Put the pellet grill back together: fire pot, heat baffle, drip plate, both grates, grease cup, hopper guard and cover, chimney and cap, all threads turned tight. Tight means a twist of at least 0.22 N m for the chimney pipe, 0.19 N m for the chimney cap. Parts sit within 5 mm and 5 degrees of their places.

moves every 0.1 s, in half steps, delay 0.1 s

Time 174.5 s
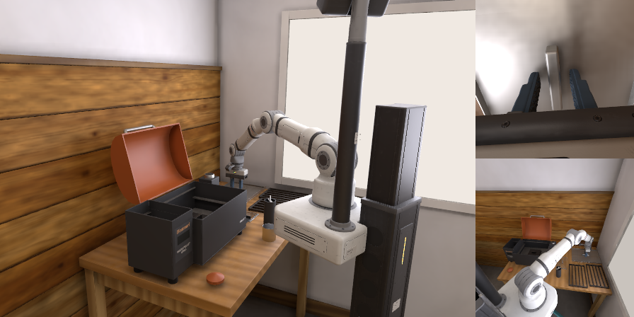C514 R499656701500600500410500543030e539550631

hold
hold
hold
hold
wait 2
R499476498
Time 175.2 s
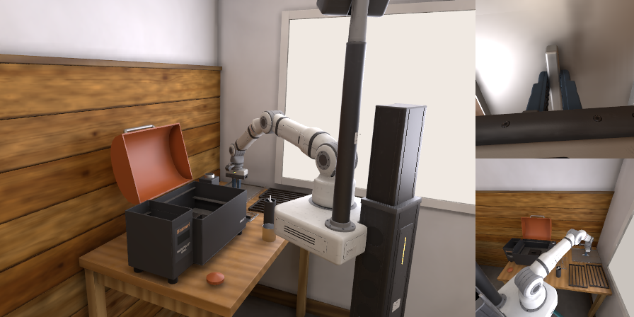C514 R499656701500600500410500543014e539550631

R500450492498500501500
R496416474495498504500
R497394449489496505500
R496392424484494509500
R494402404480494510500
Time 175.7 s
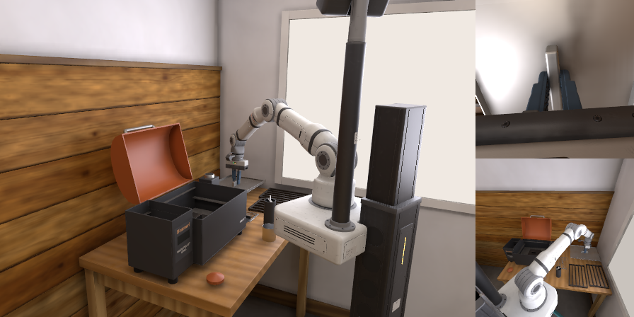C514 R499637691496600492409500540014e541531626

R494414391478494509500
R493420387478492509500
R490424384481492508500
R487428383485494505500
R485432381489494503500
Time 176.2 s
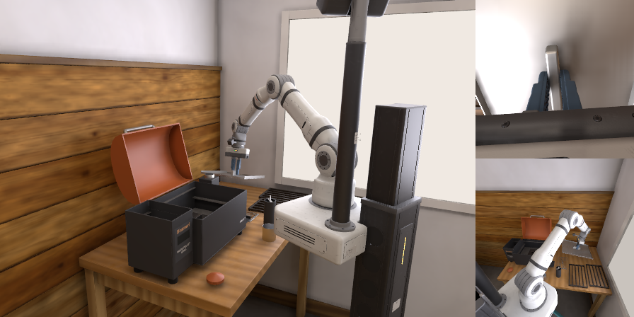C514 R496618661490596475406500535014e544508612

R483436382490494503500
R480440381496494501500
R476444380
R472448381504498499500
R471452383506500498500
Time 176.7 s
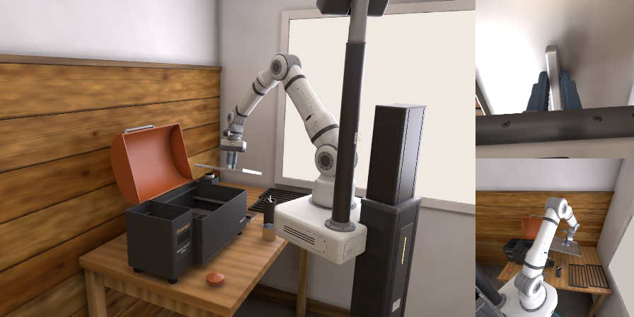C514 R491604630491596473405500531014e545490591

R468460382510502497500
R464464381511504497500
R460470383513506494500
R458474383513506494500
R456482384513506496500
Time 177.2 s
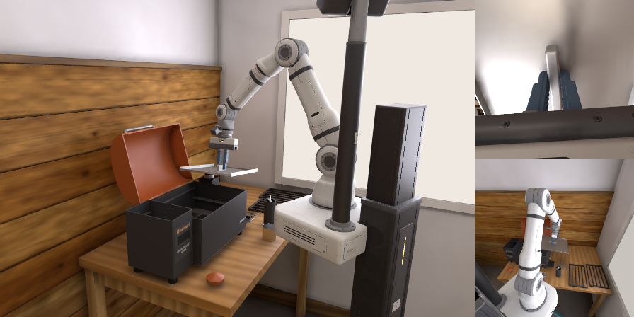C514 R481597599495599485407500536014e547480569

R454486384513506496500
R452490385513506494500
R451494385511506495500
R450500392507506496500
R456504403506504498500
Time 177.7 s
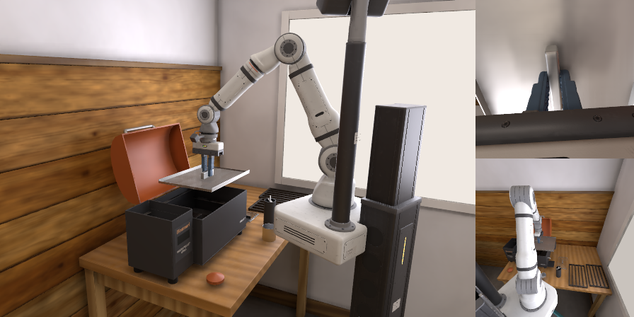C514 R470596571499600497409500541014e544479556

R466508429506502498500
R480510454
R492506480
hold
R500494500500500500500
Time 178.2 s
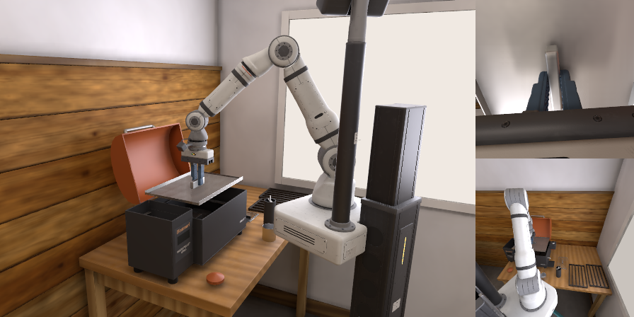C514 R464599557500600500410500543014e537481550

hold
R500494500
hold
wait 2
R502492501
hold
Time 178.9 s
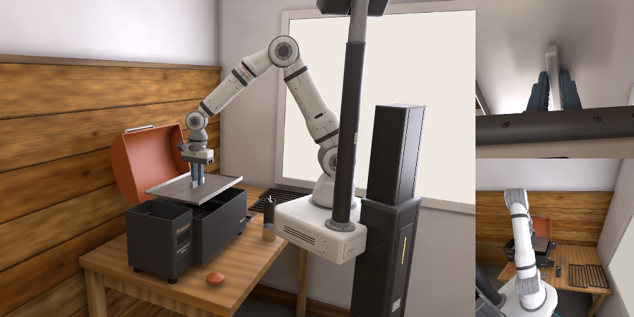C514 R464599557500600500410500543014e537482550

hold
hold
R502512499
R502530501501502502500
R500538500
